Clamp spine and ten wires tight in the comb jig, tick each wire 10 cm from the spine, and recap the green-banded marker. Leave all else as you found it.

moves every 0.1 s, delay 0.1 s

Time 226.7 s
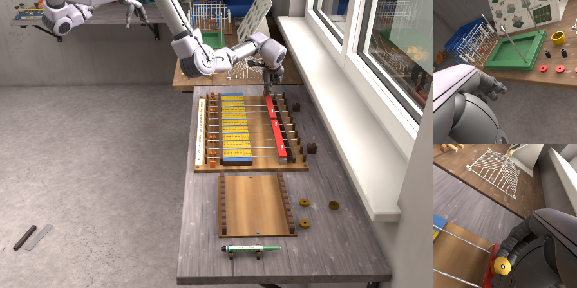C532 R548672626499600499524501597019t513530624i522564625m505563625r489540561l473538555e483613551 L400636745500600500437500422096t515512623i526395624m505394625r484394622l460398603e338611664

R499500500500532499500
R500500500500529499500r500501498l500501498
R500500500500529499500
R500499500499528499500r500501498l500501498
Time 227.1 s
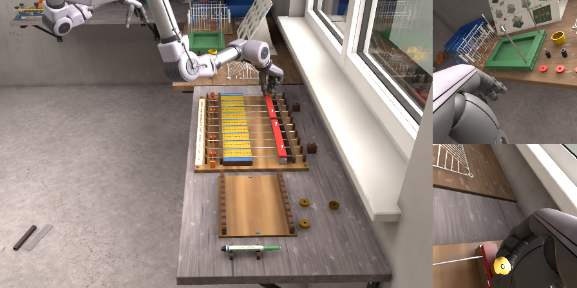C532 R548672626500600501570500572018t513530624i522564625m505563625r488541558l473538553e471618555 L400637745500600500437500422096t515512623i526395624m505394625r484394622l460398603e338611664

R500499500499528500500
R500500500499528500500
R500500499499528499500t506530488r500501499l500501499
R499499499499528499500t506527489i499484494m500485493
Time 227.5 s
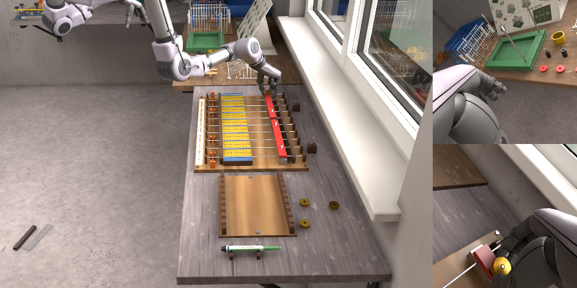C532 R548672626499600500593501537018t513530624i522564625m505563625r488542556l472539551e465620563 L400636745500600500437500422096t515512623i526395624m505394625r484394622l460398603e338611664

R499499499500528499500t506524491i499486495m500487494
R500500499500528500500t505526490i499485494m500485493
R500500499499528500500t505529489i499483494m500484493
R500499500499528500500t505530487m500484492
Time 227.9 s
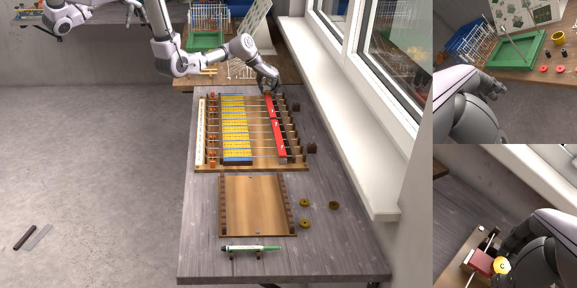C532 R548672626500600501600500496019t515530624i522564625m505563625r488543555l472540551e463619572 L400636745500600500437500422096t515512623i526395624m505394625r484394622l460398603e338611664

R500499499499529500500
R500499499500529500500i499482494m500483492
R500499499500526500500
R499499498499520500500
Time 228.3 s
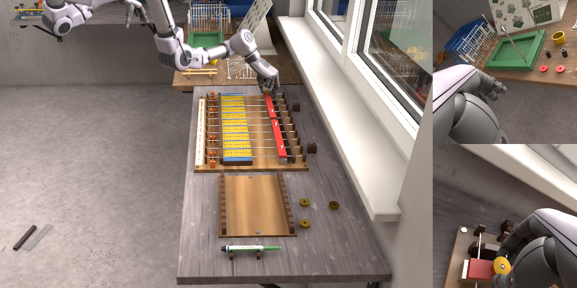C532 R549672627500600501590500456019t513530624i522564625m505563626r488543555l472540551e465617582 L400636745500600500437500422096t515512623i526395624m505394625r484394622l460398603e338611664

R499500498499514500500
R498500497499511501500
R497500497500510501500
R497500497500509501500
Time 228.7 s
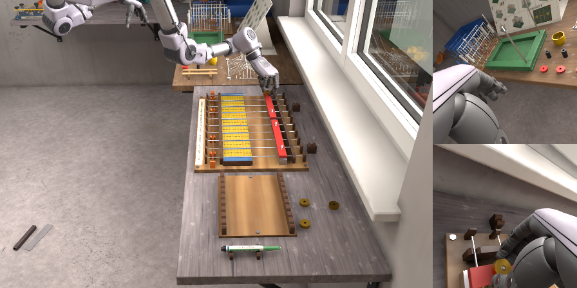C532 R549672627501600500577499436018t514530624i522562625m505564626r488543555l472540551e469615588 L401636745500600500437500422096t515512623i526395624m505394625r484394622l460398603e338611664

R497500497499509501500
R497500497499510501500
R497500497500510501500t507531488i499486494m500482491
R497500497500510501500
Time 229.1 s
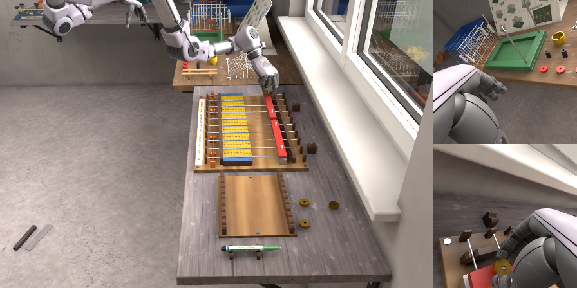C532 R549672627501600500568500426018t513530624i522562625m505564626r488543555l472540551e471613591 L401636745500600500437500422096t515512623i526395624m505394625r484394622l460398603e338611664

R498501499499496500500
R498501499
R498500498500497500500
hold
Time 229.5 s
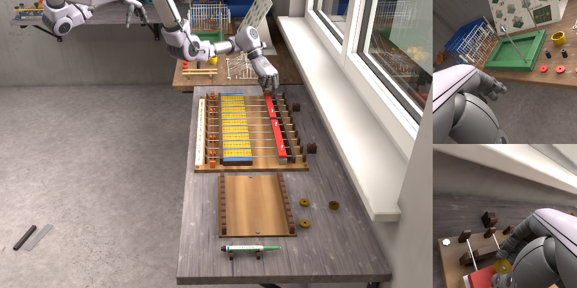C532 R549672627501600500568499426018t515530624i522562625m505564626r488543555l472540551e471613591 L400636745500600500437500422096t515512623i526395624m505394625r484394622l460398603e338611664

hold
R498500498500504501500
R498500498500508501500
R498500498500509500500
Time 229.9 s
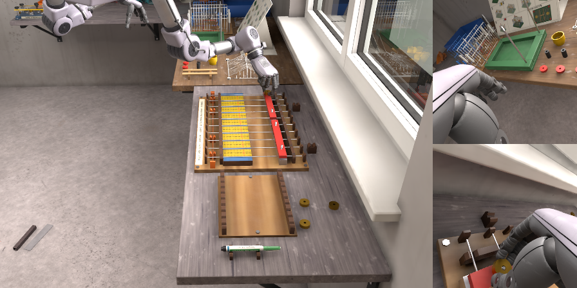C532 R549672627501600500566499425018t515530624i522562624m505564626r488543555l472540551e471613591 L400636745500600500437500422096t515512623i526395624m505394625r484394622l460398603e338611664

R498500498500509500500
R498500498500510501500
R498500498499510501500
R498500498499507501500
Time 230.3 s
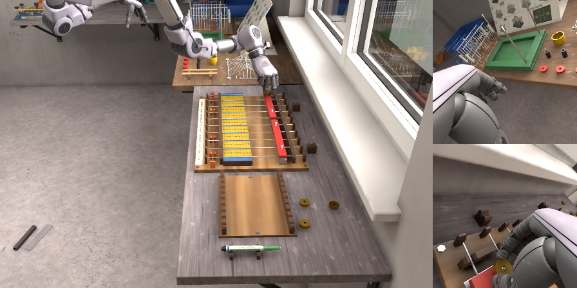C532 R549672627501600500555500417018t513530624i522561624m505564626r488543555l472540551e474611594 L401636745500600500437500422096t515512623i526395624m505394625r484394622l460398603e338611664

R497500498500505500500t509531487i499487495m500480490
R497500498500504500500
R497500498500504501500
R497500498500504501500
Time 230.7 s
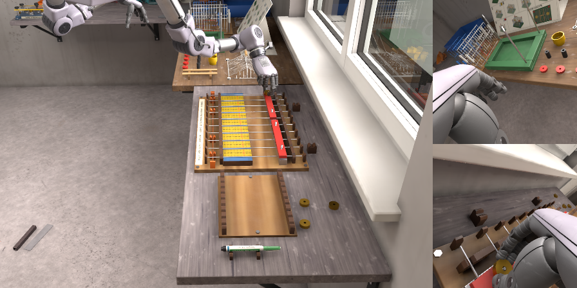C532 R550672627502600500548499412018t513530624i522561624m505564626r488543555l472540551e475610596 L401636745500600500437500422096t515512623i526395624m505394625r484394622l460398603e338611664

R497500498500503501500
R497500499500503501500
R497500499500504501500
R497500498500504501500
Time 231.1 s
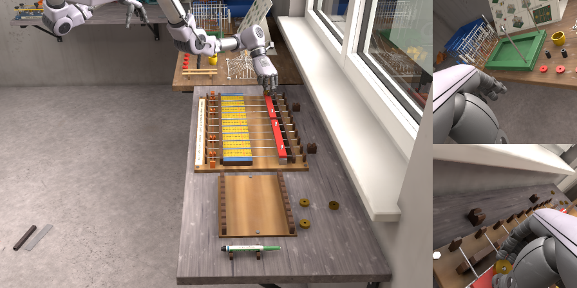C532 R550672627501600500545500411018t513530624i522561624m505564626r488543555l472540551e476609597 L401636745500600500437500422096t515512623i526395624m505394625r484394622l460398603e338611664

R499501500500500500500
hold
R498500499
hold
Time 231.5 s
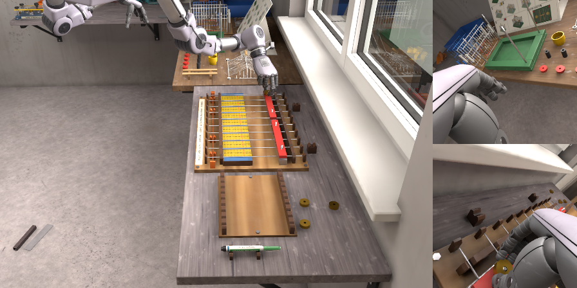C532 R550672627502600500544499410017t514530624i522560624m505564626r488543555l472540551e477609597 L400636745500600500437500422096t515512623i526395624m505394625r484394622l460398603e338611664

hold
Rt509531487
R499500500500503501500
R499500500500506501500
R498500500500508500500
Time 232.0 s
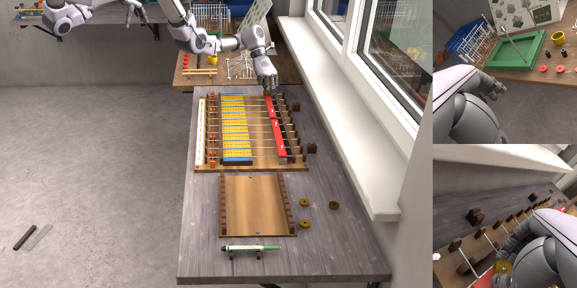C532 R550672627501600500543499410017t515530624i522560624m505564626r488543555l472540551e477609597 L400637745500600500437500422096t515512623i526395624m505394625r484394622l460398603e338611664

R498500499500508500500
R498500500500508501500
R498500500500507501500i499489496
R498500500501506500500
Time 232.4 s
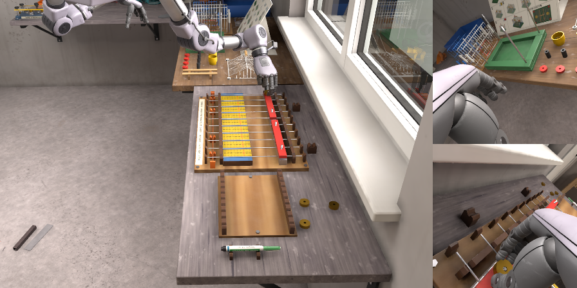C532 R550672627502600500533499406018t514530624i522560624m505565626r488543555l472540551e479607600 L400636745500600500437500422096t515512623i526395624m505394625r484394622l460398603e338611664

R499500500500499500500
hold
hold
hold
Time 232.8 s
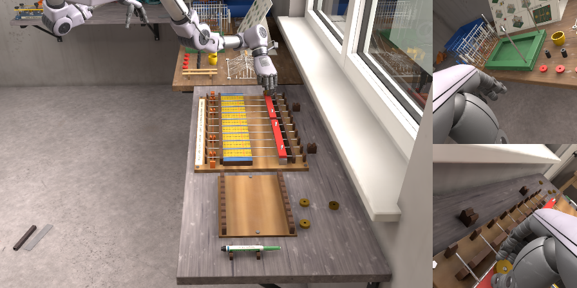C532 R550672627502600499532499405017t515530624i522560624m505565626r488543555l472540551e480606600 L400637745500600500437500422096t515512623i526395624m505394625r484394622l460398603e338611664

hold
Rt506524492i499492497m500484493
Rt502508498i500497499m500494498
Rt500499500i500501500m500501500
hold
Rt501500500i500501500m500501500
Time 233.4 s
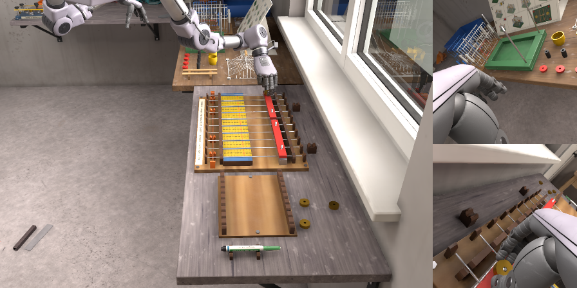C532 R550672627502600499532499405021t514528624i522561624m505566626r488543555l472540551e480606600 L400637745500600500437500422096t515512623i526395624m505394625r484394622l460398603e338611664

Rt501500500i500501500
Rt501498500i500503500m500502500
Rt501494499i501508500m500506499r500499503l500499502
Rt501492500i501512501m500507499r500499505l500499504
Rt500495500i501508501m500504499r500499505l500499505
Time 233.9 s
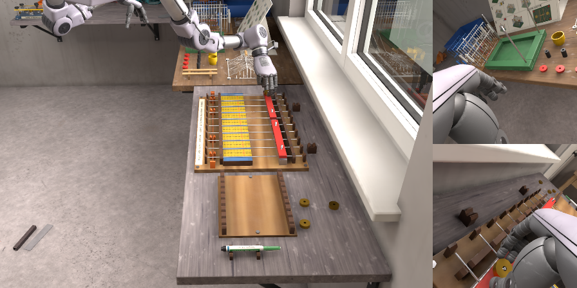C532 R550672627502600500532499405030t515524624i522567625m505570626r488542557l472539552e480606600 L400637745500600500437500422096t515512623i526395624m505394625r484394622l460398603e338611664

Ri500503501r500499506l500499505
Ri500499500r500499505l500499504
Rt500501500r500499505l500499503
R500495500l500499502
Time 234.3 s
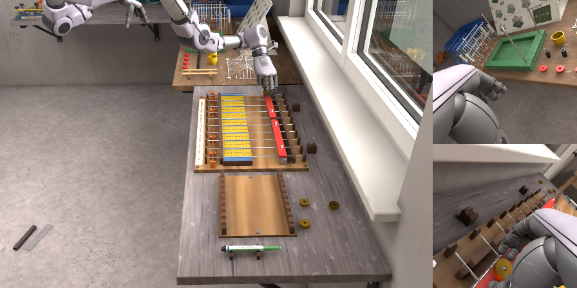C532 R550672627502600500532499405037t515520624i523573626m505573625r489541564l473538558e480606600 L400637745500600500437500422096t515512623i526395624m505394625r484394622l460398603e338611664

R500490500
R500488500l500500501
R500490500
R500494500
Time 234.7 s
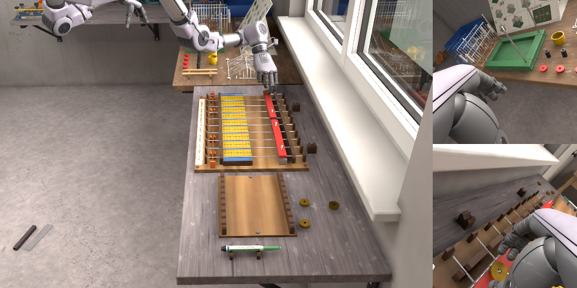C532 R550668627502600500532499405036t515521624i523572625m505573625r489540566l473538559e479607599 L400637745500600500437500422096t515512623i526395624m505394625r484394622l460398603e338611664

R500498500
hold
hold
B498498496
B493492484
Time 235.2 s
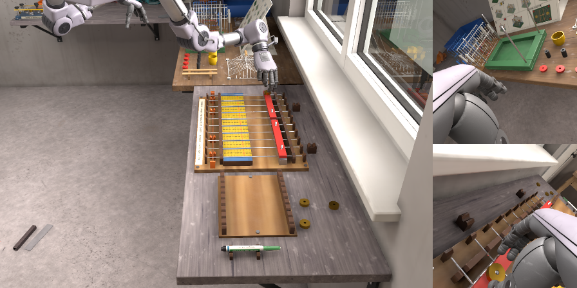C532 R550667627502600500531499405036t515521624i523572625m505573625r489540566l473538560e479607599 L400636745500600500437500422096t515512623i526395624m505394625r484394622l460398603e338611664

B484483467
B477475452
B471469441
B467466434
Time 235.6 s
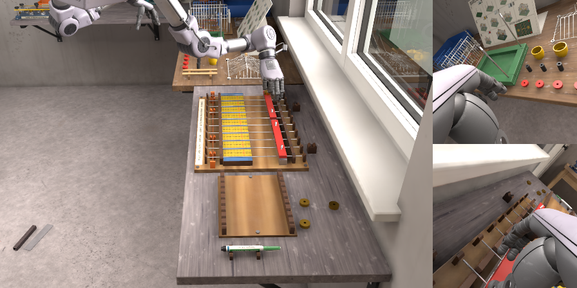C532 R554667599502600499521499402036t515521624i523572625m505573625r489540566l473538560e481607584 L419636733500600500429500429096t515512623i526395624m505394625r484394622l460398603e346611661

B468467435
B470469438
B475474448
R500500501 B483482463
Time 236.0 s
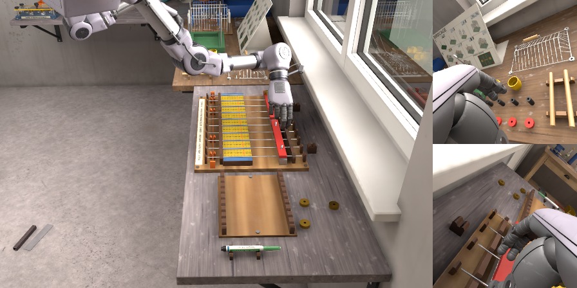C532 R555667549502600499502499400036t515521624i523572625m505573625r489540566l473538560e480607548 L448637707500600500417500444096t515512623i526395624m505394625r484394622l460398603e363611650

B490490479
hold
hold
hold
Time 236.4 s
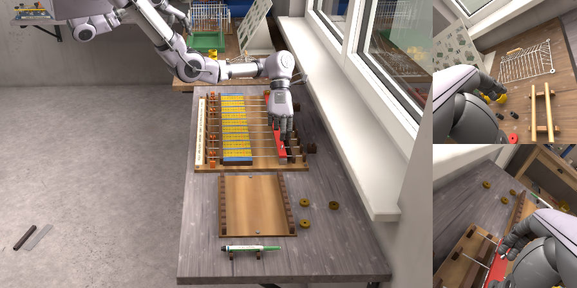C532 R553667536501600499496499400036t515521624i523572625m505573625r489540566l473538560e477607535 L455637699500600500414500449096t515512623i526395624m505394625r484394622l460398603e368611645

hold
hold
hold
hold
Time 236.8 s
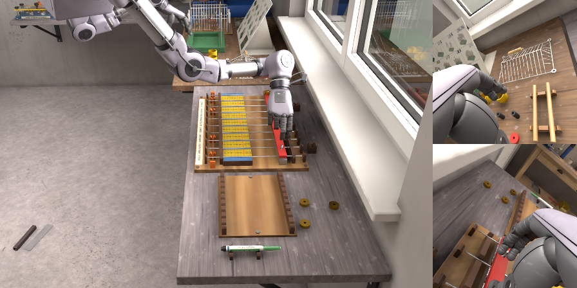C532 R553667537501600499497499400036t515521624i523572625m505573625r489540566l473538560e478607536 L454637699500600500414500449096t515512623i526395624m505394625r484394622l460398603e368611645

R503498495500492500500
R507495488500484501500
R509493480499475502500
R513491475499468502500
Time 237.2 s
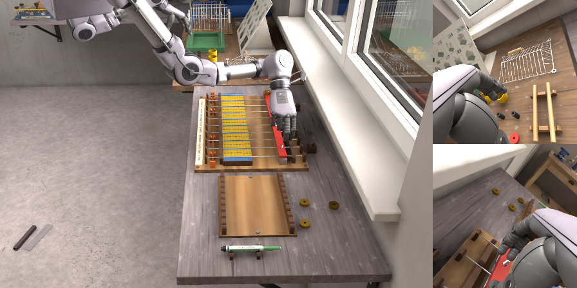C532 R555665534500600499512499401036t515521624i523572625m505573625r489540566l473538560e476609533 L454637699500600500414500449096t515512623i526395624m505394625r484394622l460398603e368611645

R513492472500464502500
R511493471501464501500
R509493469501463501500
R508494467501463501500
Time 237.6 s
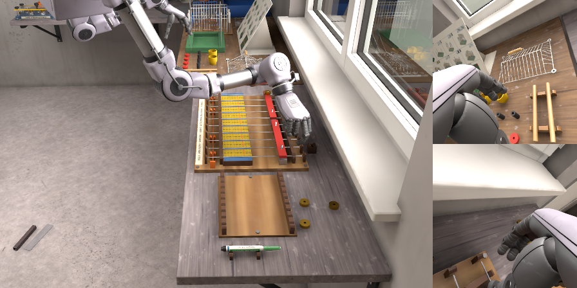C532 R561662522498600499561500421036t515521624i523572625m505573625r489540566l473538560e469615518 L455636699500600500414500449096t515512623i526395624m505394625r484394622l460398603e368611645

R507495465501463501500
R506497465501463501500
R504498463501463501500
R501499460501463500500
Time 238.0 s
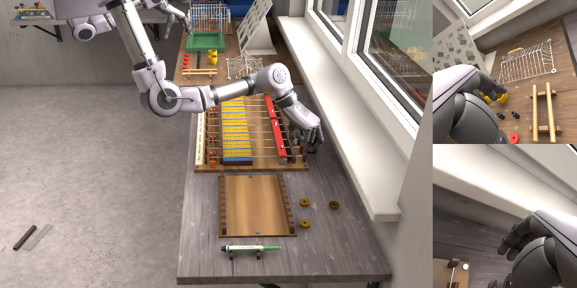C532 R564660507497600498594502466036t515521624i523572625m505573625r489540566l473538560e465614492 L454636700500600500414500449096t515512623i526395624m505394625r484394622l460398603e368611645

R499501459502464500500
R497503458502465500500
R496504456502465500500
R494505455502466500500
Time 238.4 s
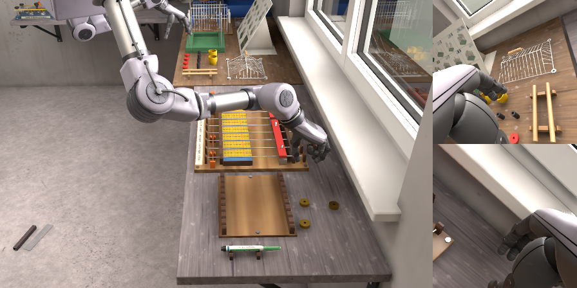C532 R563661489498600498598502519036t515521624i523572625m505573625r489540566l473538560e464600461 L454636699500600500414500449096t515512623i526395624m505394625r484394622l460398603e368611645

R494512458502471499500
R494519464501476499500
R495524476501484499500
R498523490
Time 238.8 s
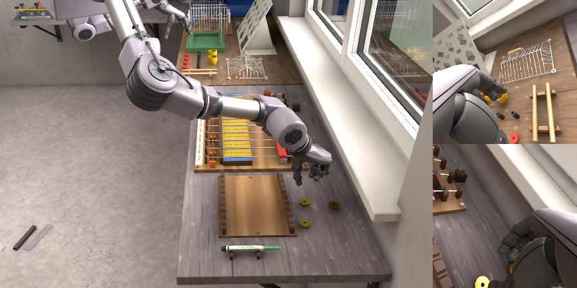C532 R561667473500600499582500557036t515521624i523572625m505573625r489540566l473538560e468584448 L454637699500600500414500449096t515512623i526395624m505394625r484394622l460398603e368611645

R499517499
hold
R500502500
hold
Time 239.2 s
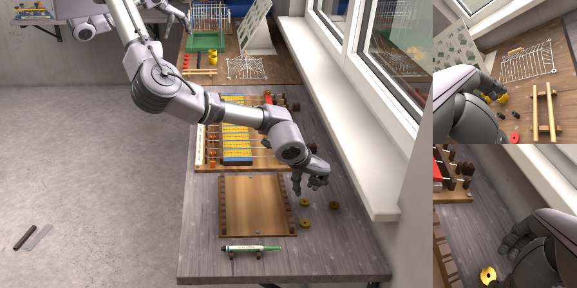C532 R560673472500600500581500559036t515521624i523572625m505573625r489540566l473538560e469588451 L454636699500600500414500449096t515512623i526395624m505394625r484394622l460398603e368611645

hold
R500506500
R500514499
R500519500
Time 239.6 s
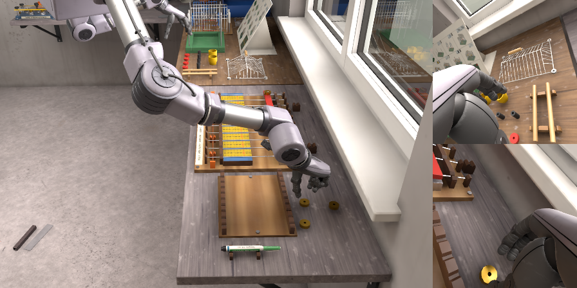C532 R560675472500600500581500559036t515521624i523572625m505573625r489540566l473538560e469589452 L455637699500600500414500449096t515512623i526395624m505394625r484394622l460398603e368611645

R500520500
R500517500
R500514500
R500508500
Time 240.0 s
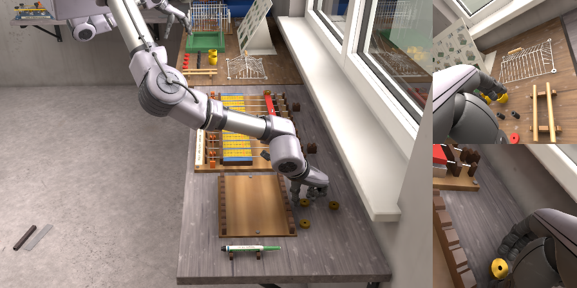C532 R560683472500600500581500559036t515521624i523572625m505573625r489540566l473538560e471594459 L455637699500600500414500449096t515512623i526395624m505394625r484394622l460398603e368611645

hold
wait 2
R500500500i500499500
Rt500504500i500496500m500496500
Ri500495500m500495500
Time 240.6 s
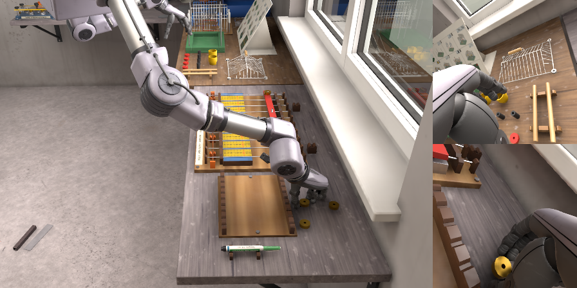C532 R560684472500600500581500559036t515521624i523572625m505573625r489540566l473538560e472595460 L454637699500600500414500449096t515512623i526395624m505394625r484394622l460398603e368611645

Rt500504500i500495500m500495500
Rt500504500i500495500m500495500
Rt500504500i500495500m500495500
Rt500504500i499495500m500495500
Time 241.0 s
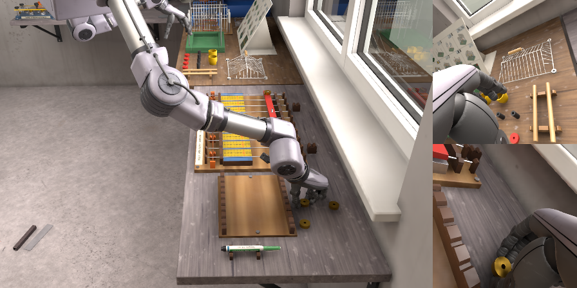C532 R560684472500600500581500559026t515526624i522566625m505567625r489540566l473538560e472595460 L455637699500600500414500449096t515512623i526395624m505394625r484394622l460398603e368611645

Rt500499500m500495500
Rt500504499i500498499m500499499
Rt501511497i500496498m500497498r500500498l500500498
Rt501518495i500494498m500495497r500500497
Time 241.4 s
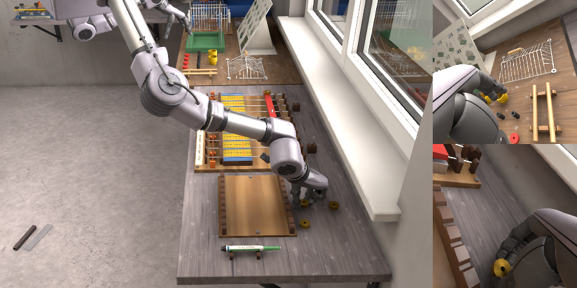C532 R560684472500600500581500559022t515526625i522563626m505563626r489540566l473538560e472595460 L455637699500600500414500449096t515512623i526395624m505394625r484394622l460398603e368611645

R500493500i499493498l500500497
R501482500i499492498m500493497r500500497
R501471499t501514496m500492497r500500497l500500498
R500462500500499500500l500500498
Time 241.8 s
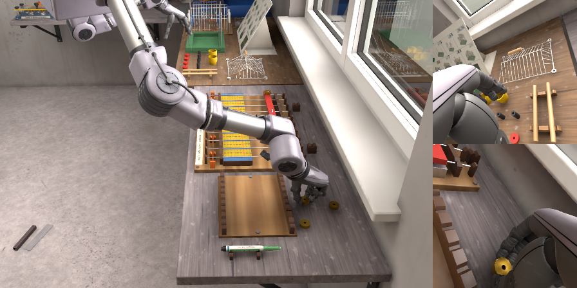C532 R560680472500600500581500559020t515529624i522563625m505564625r489540563l473538557e471593458 L454636700500600500414500449096t515512623i526395624m505394625r484394622l460398603e368611645

R497462512500492500500r500500497l500500498
R495466528500483500500
R494479543501474501500r500501497l500501498
R494491551501468501500
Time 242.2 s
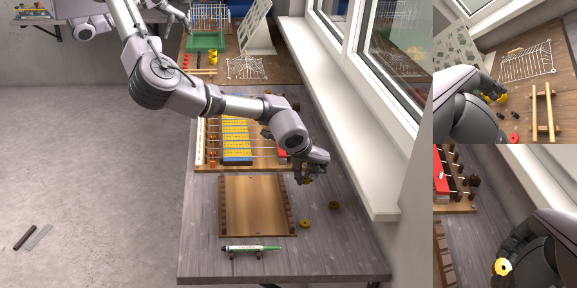C532 R559665477501600499573500568020t515529624i522563625m505564625r489540559l473538554e470583447 L455637699500600500414500449096t515512623i526395624m505394625r484394622l460398603e368611645

R493498556501466500500
R493500556500465500500r500501498l500501498
R493500556500465500500
R493499556501465501500
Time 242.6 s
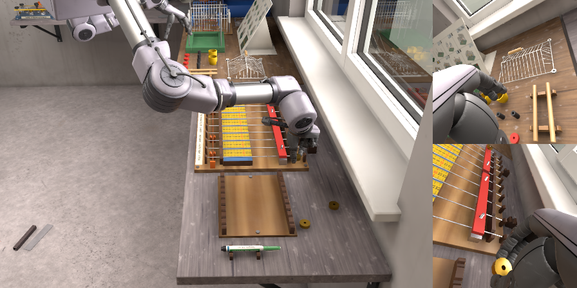C532 R556663500500600499532500595020t515529624i522563625m505564625r488541557l473539553e475592459 L454637699500600500414500449096t515512623i526395624m505394625r484394622l460398603e368611645

R493500557500465501500
R493500556500465500500
R493500556500465500500
R493500554500466501500
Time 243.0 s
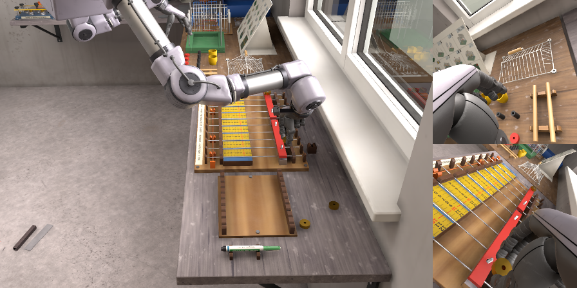C532 R553663524501600500480500598020t515529624i522563625m505564625r488542556l472539551e483602483 L455637699500600500414500449096t515512623i526395624m505394625r484394622l460398603e368611645

R494499546500472501500
R496499532500481501500
R497499517499489500500
hold
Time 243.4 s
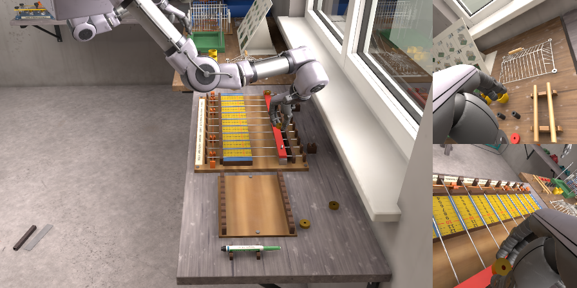C532 R550662543500600500443500582020t515529624i522563625m505564625r488542556l472539551e490603507 L455636700500600500414500449096t515512623i526395624m505394625r484394622l460398603e368611645

R500500501
hold
hold
hold
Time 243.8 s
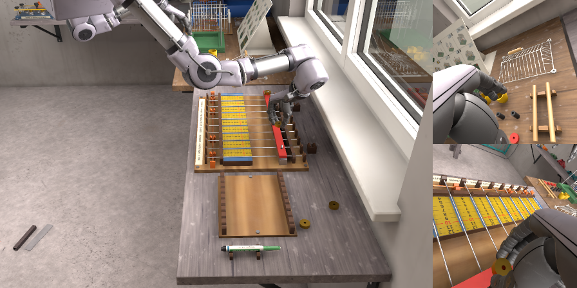C532 R550662544500600500440500580020t515529624i522563625m505564625r488542556l472539551e490603509 L455637699500600500414500449096t515512623i526395624m505394625r484394622l460398603e368611645

hold
R501501500
hold
hold
hold
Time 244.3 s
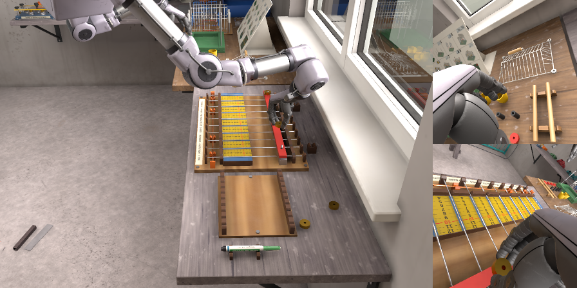C532 R550663544500600500440500580020t515529624i522563625m505564625r488542556l472539551e491602509 L455637699500600500414500449096t515512623i526395624m505394625r484394622l460398603e368611645

B501502503
B506509514
B513519532
B519528547
B521532552
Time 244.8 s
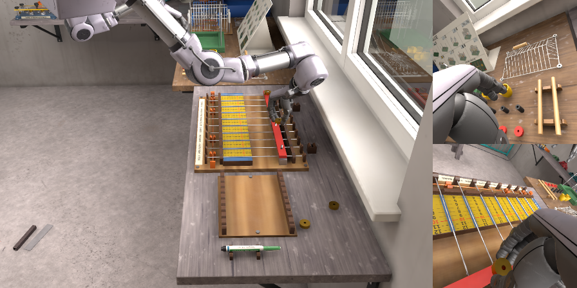C532 R551663554500600500436501577020t515529624i522563625m505564625r488542556l472539551e493602518 L448637705500600500417500445096t515512623i526395624m505394625r484394622l460398603e364611648

B518528544
B511517528
hold
hold
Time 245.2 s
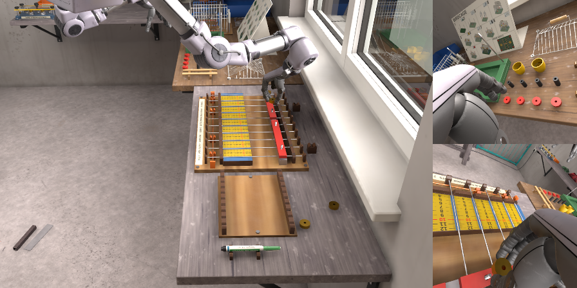C532 R549663590500600500427500568020t515529624i522563625m505564625r488542556l472539551e497602545 L428636726500600500424500435096t515512623i526395624m505394625r484394622l460398603e352611657

hold
hold
hold
hold
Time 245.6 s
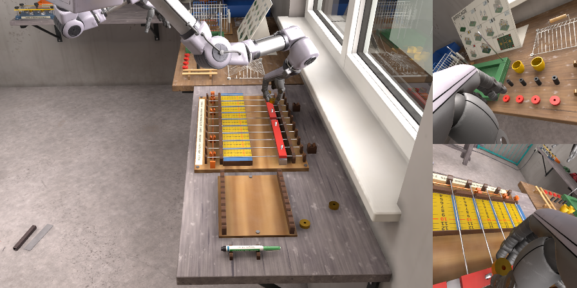C532 R549663589500600500427500568020t515529624i522563625m505564625r488542556l472539551e497602544 L428637725500600500424500435096t515512623i526395624m505394625r484394622l460398603e352611656

hold
Rt502514496r500501500l500501499
hold
hold
